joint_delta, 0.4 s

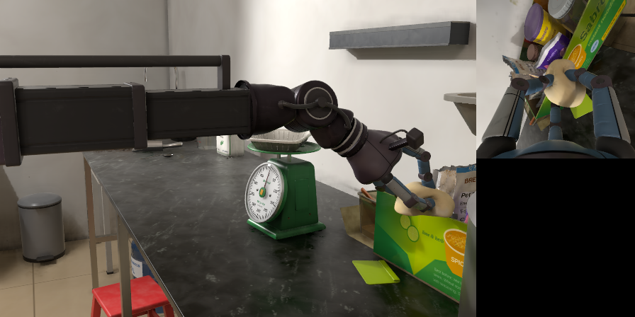R joints 47 124 124 -15 -36 -162, 624 -678 185, 44 -70 -57, -30 48 -82, 23, tips 0 -10 145, 21 12 145, -22 12 145. Torso joints 646. Camera -177 -671 397, 91 36 -21, 37 -93 0

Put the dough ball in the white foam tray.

R500500500501499499484t500504498i491495496m509495497 T548
